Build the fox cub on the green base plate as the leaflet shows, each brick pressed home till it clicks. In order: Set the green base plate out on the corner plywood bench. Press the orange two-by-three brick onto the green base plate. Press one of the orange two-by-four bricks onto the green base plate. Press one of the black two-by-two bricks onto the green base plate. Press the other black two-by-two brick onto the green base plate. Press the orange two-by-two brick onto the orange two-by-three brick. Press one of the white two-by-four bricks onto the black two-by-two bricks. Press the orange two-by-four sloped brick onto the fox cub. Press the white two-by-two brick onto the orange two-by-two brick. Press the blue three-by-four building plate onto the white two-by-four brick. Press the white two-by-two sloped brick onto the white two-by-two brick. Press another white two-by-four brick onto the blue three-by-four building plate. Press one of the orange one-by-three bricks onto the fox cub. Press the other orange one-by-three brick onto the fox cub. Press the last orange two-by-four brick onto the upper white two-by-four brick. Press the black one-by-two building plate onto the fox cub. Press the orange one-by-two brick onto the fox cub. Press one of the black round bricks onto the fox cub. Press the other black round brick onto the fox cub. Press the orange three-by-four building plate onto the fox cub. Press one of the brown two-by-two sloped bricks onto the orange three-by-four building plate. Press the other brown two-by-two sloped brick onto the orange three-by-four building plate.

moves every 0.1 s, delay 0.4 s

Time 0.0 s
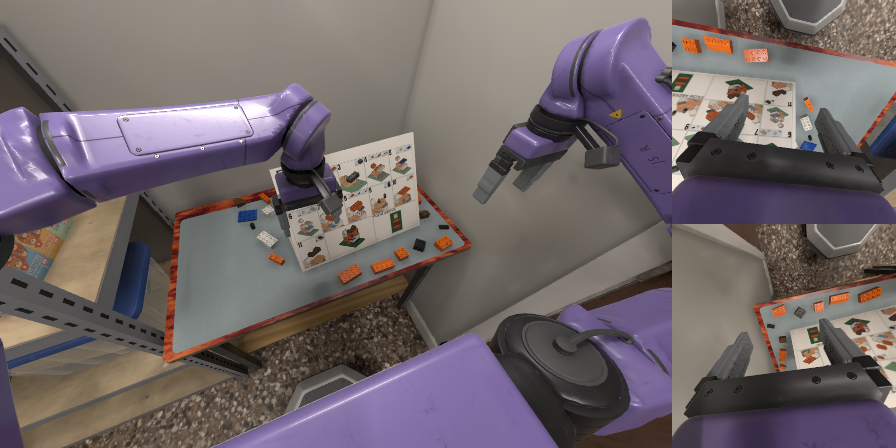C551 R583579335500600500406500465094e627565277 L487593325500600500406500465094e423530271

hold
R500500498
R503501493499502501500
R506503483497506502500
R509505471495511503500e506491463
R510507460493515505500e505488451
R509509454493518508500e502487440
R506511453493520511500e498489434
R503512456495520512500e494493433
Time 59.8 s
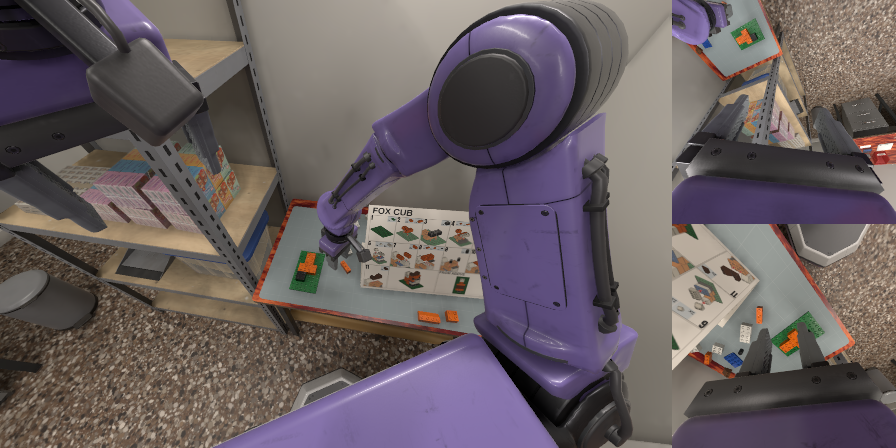C551 R502641331500600500436500423037e532516295 L458536291477595519432499427094e409510229

B505500520
R503500499
L503500500
R503499499500500500500
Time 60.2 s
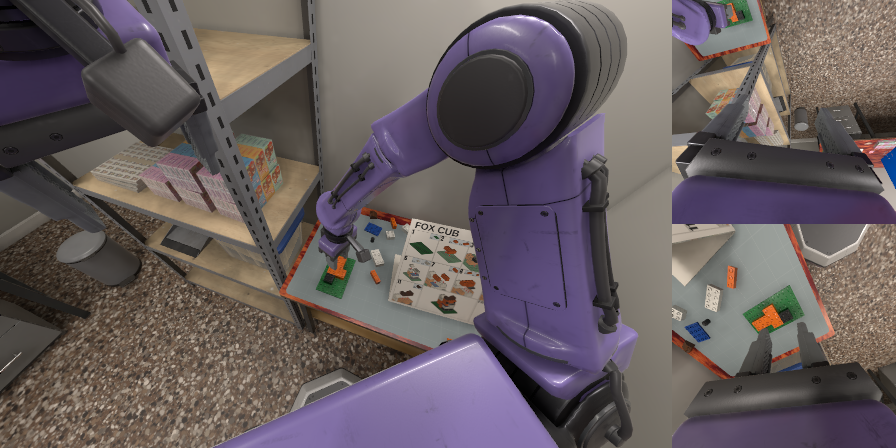C551 R502641331500600500436500423037e533516295 L458536291478596519432499427094e409510229

hold
hold
hold
hold
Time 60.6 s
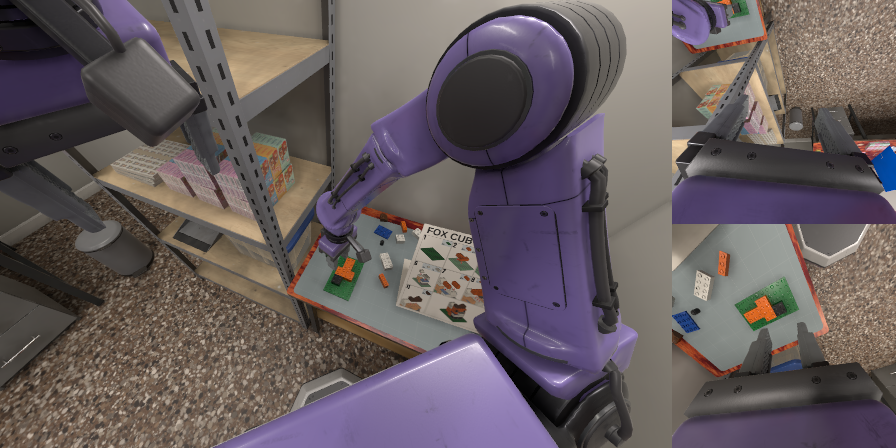C551 R502641331500600500436500423037e532516295 L458536291478596519432499427094e409510229

hold
R517498506500503500497
R534497513500506500500
R552496523500510500500
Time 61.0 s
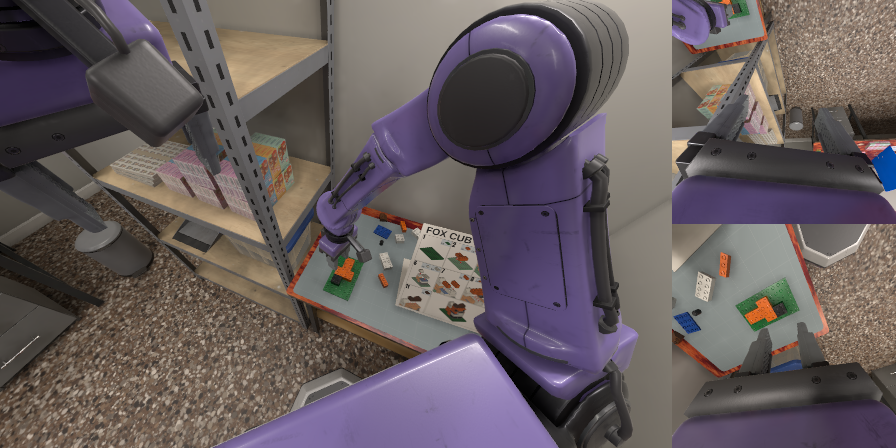C551 R502641331500600500436500423037e533516295 L458536291478596519432499427094e409510229

R563496530500514500500
R569497537500517500500
R571497541500520500500
R571498544500522500500
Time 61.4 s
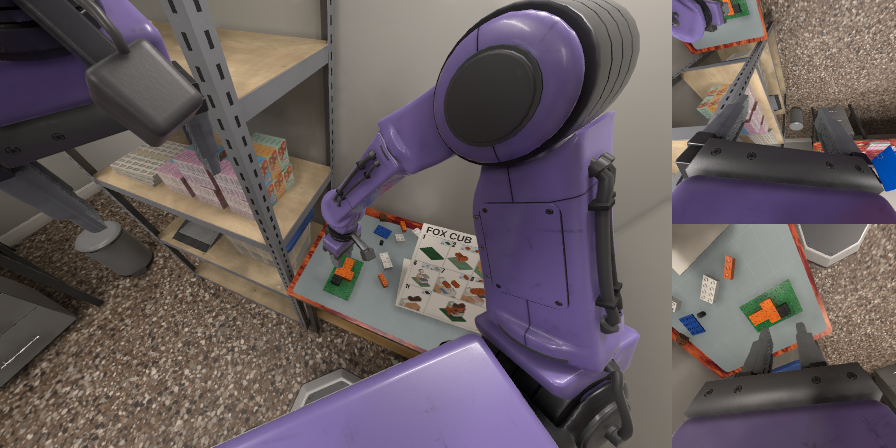C551 R511640335500600500432500427034e538515297 L458536291478596519432499427094e409510229

R571499545500524499500
R571501545500525499500
R572502545500526499500
R573503544500527499500
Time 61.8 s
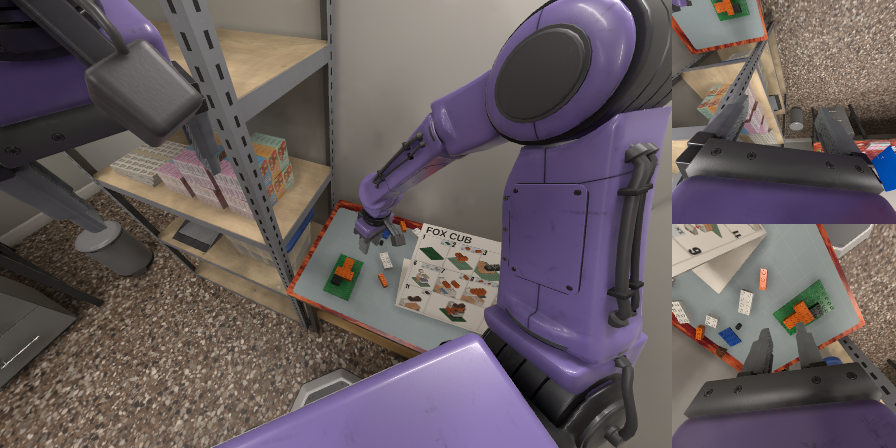C551 R533639348499600500418499443034e550516302 L458536291478596519432499427094e409510229

R574504542500528499500
R575506538501528499500
R576508533501529499500
R578511527501529499500
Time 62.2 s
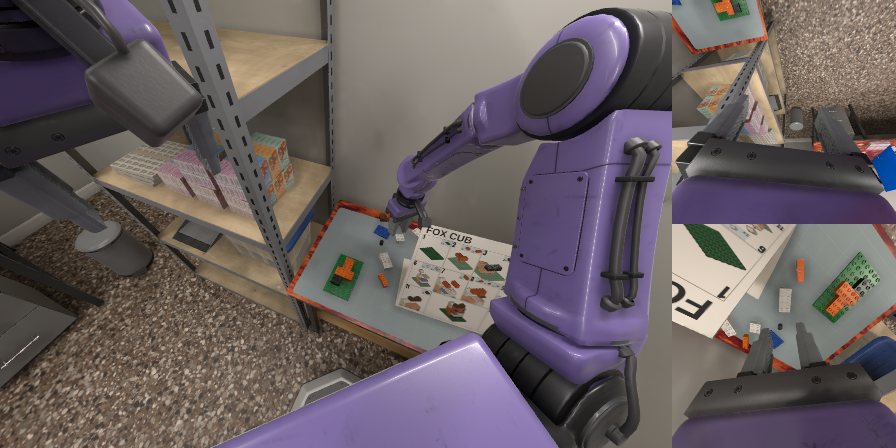C551 R554639361499600500406499466034e561521308 L458536291478596519432499427094e409510229

R580514521500529500500
R581517514500528500500
R581521508501527500500
R579525501501525499500
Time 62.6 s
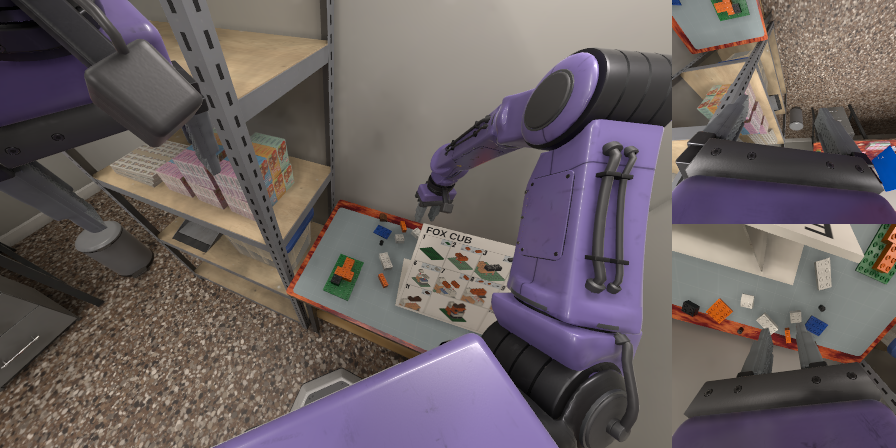C551 R582642374500600500400500502034e571529314 L458536291478596519432499427094e409510229

R577530496501524499500
R573537491500523499500
R568544488500522499500
R556552487501519499500
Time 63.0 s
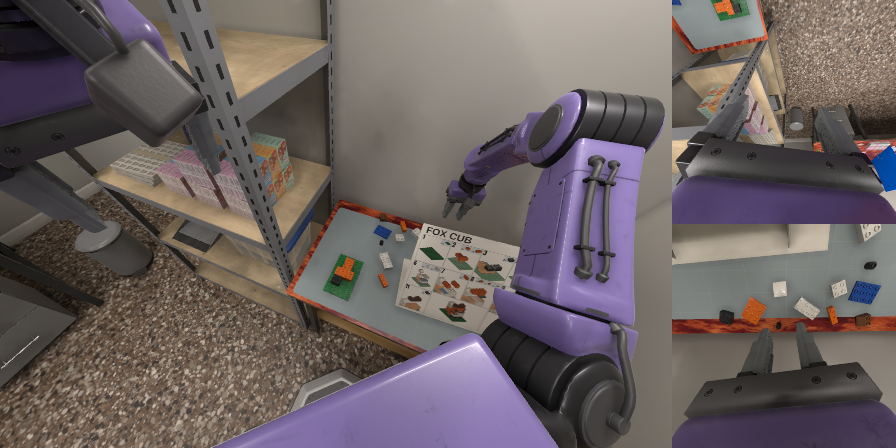C551 R605647378499600499404499529034e582541318 L458536291478596519432499427094e409510229

R544556489501516499500
R528554492501512499500
R516547495501508500500
R506532498
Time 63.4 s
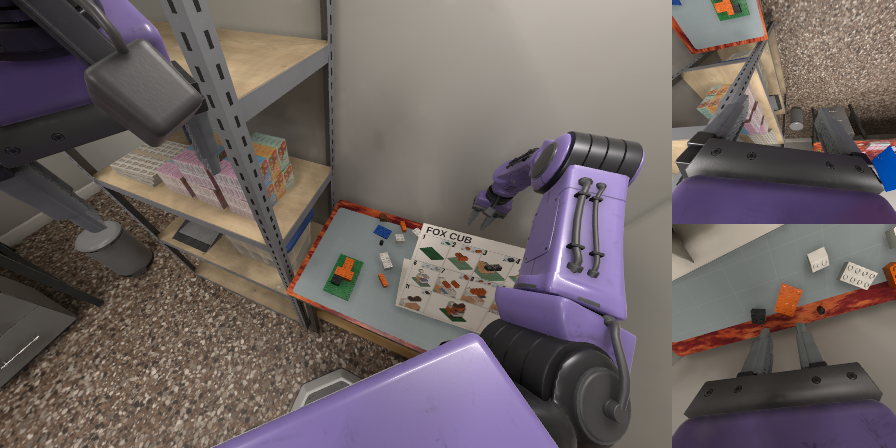C551 R629660375499600499415500553034e593558319 L458536291478596519432499427094e409510229

R501516500501502500500
R499505501
hold
hold
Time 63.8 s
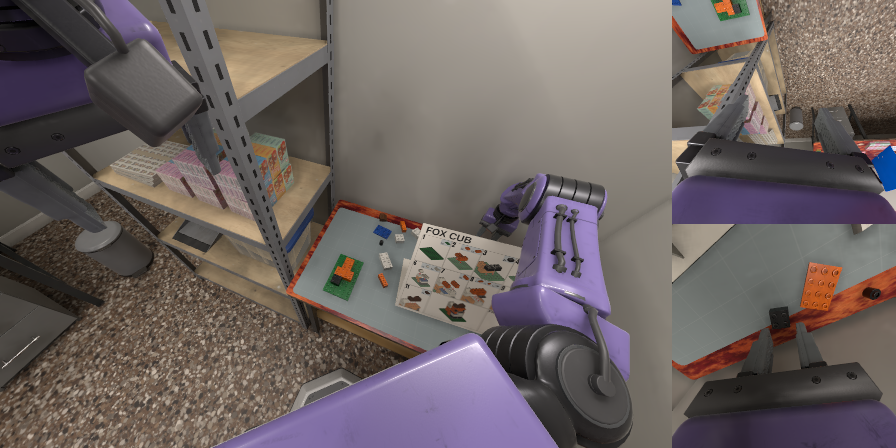C551 R639677372500600499423500564034e597575319 L458536291478596519432499427094e409510229

hold
hold
R499502497
R499505494500501500500
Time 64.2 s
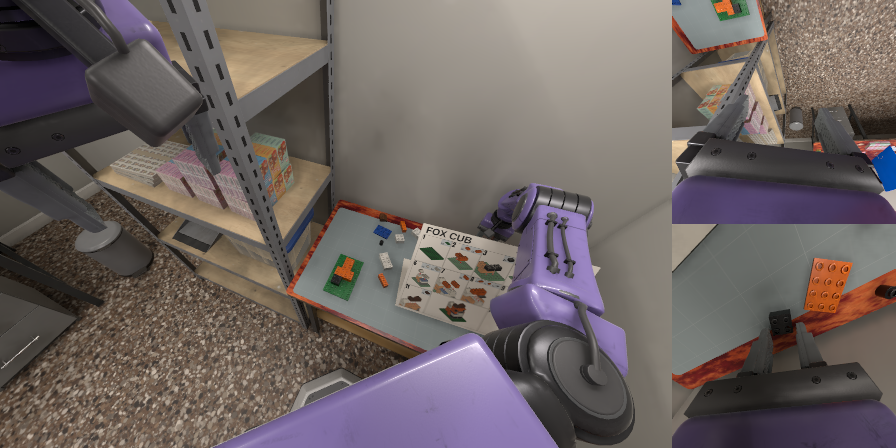C551 R639680372500600500424500565034e597576319 L458536291478596519432499427094e409510229

R499509494
R499511496
hold
R500505500
hold
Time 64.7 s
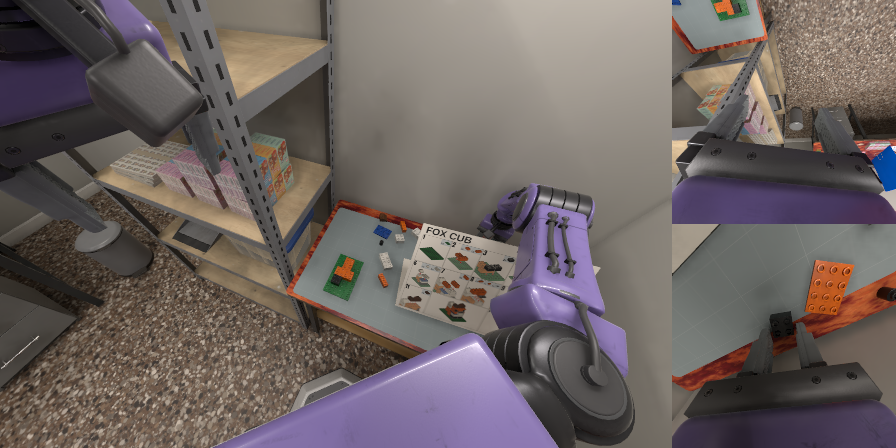C551 R639682371500600500424500565034e597576319 L458536291478596519432499427094e409510229

hold
hold
R500500500500500500465
R500500500
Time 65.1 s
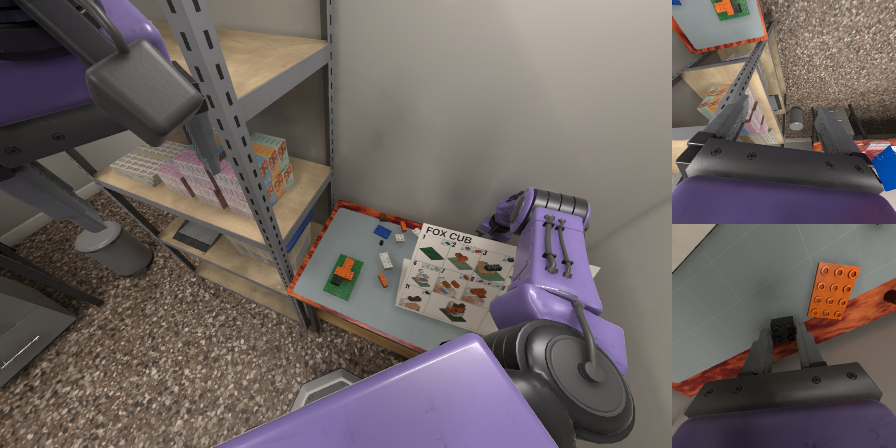C551 R639684371500600500425500566034e597578319 L458536291478596519432499427094e409510229

hold
hold
hold
hold
R498484500500498500500
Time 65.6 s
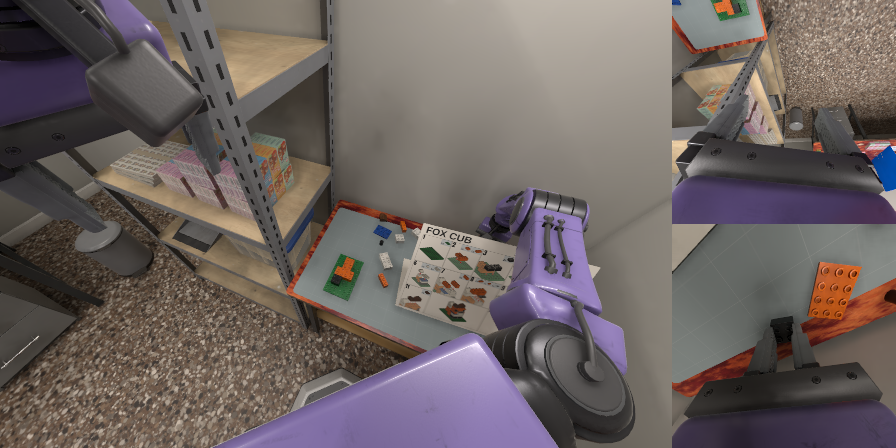C551 R639684371500600500425500566025e597578319 L458536291478596519432499427094e409510229

R495466501500495500500
R487447502500491500500
R476438503500487500500
R462436504499483500500
R451440505499481500500
R441447506499478500500
